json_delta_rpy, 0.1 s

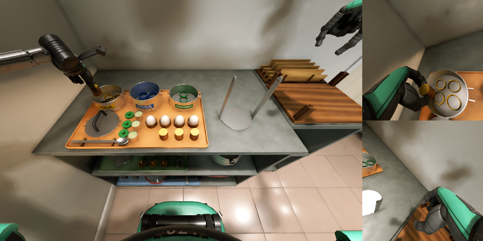R 556 -447 1099, 0 0 -100, 97 26 0, 29, tips 15 16 124, 15 77 125, 6 43 74, -10 40 66, -22 39 59. L 601 387 917, 6 5 -100, -77 -63 -8, 27, tips 14 -26 124, 24 -68 126, 6 -67 125, -10 -41 60, -22 -40 54. Base. Head 0 42. Camera 157 0 1245, 62 0 -79, 0 -100 0

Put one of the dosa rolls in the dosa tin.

{"left": {"position": {"x": 0.1, "y": 0.0, "z": -10.3}, "grip": 0.13}}
